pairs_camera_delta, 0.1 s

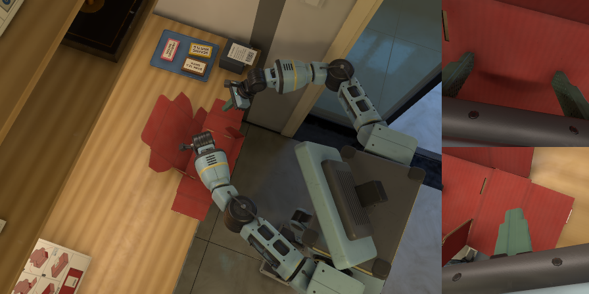R 20 -162 1677, -56 44 70, -22 -89 39, 0. L -61 58 1652, 2 37 93, 34 -88 34, 99. Base. Camera 1591, 7 -34 -94

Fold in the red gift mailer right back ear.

R: position x=-50 y=-26 z=+12 rotation rx=-1.8 ry=+6.5 rz=+9.2 | L: position x=-1 y=+3 z=+7 rotation rx=-0.1 ry=+0.2 rz=-0.1 grip=+1 | base forward=+0 left=+0 turn_left=+0.0
